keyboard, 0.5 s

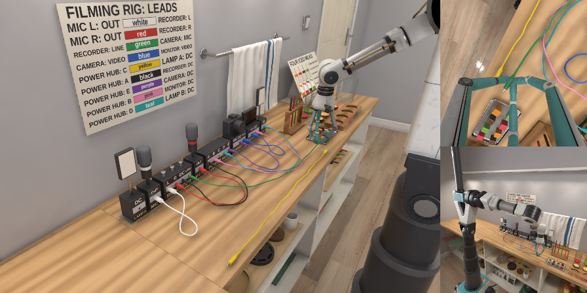R 402 547 1101, 0 100 0, -81 0 59, 3, tips 0 -15 198, 4 2 199, -4 1 199. Base. Camera 600, 0 46 89, 100 0 0

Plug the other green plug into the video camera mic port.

> a41 r36 s9 i2 q15 l1 z12
